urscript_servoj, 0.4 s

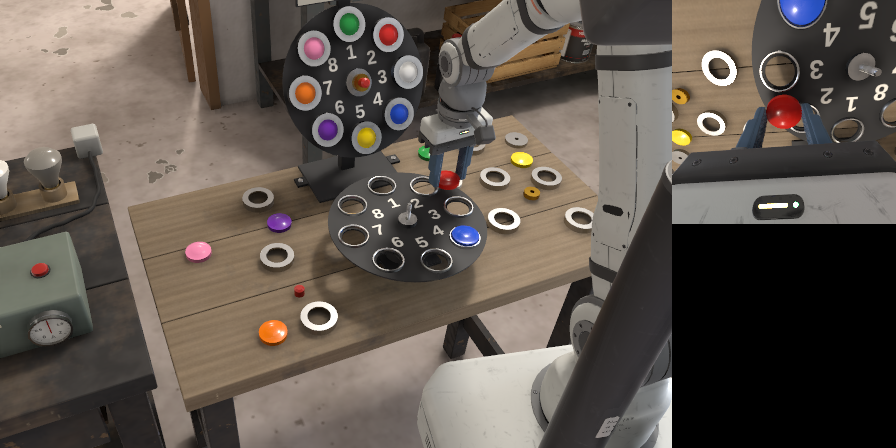R joints -9 20 117 0 43 -4, 507 73 115, 0 -1 -100, -23 97 -1, 43. Torso joints 451. Camera -356 446 847, 72 -15 -68, -18 -98 2
servoj([-0.1644, 0.3511, 2.0415, -0.0084, 0.7504, -0.0635])
rq_move(156)
set_torso([0.451])

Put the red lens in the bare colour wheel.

servoj([-0.2265, 0.4159, 1.9666, -0.0013, 0.7574, -0.0065])
rq_move(164)
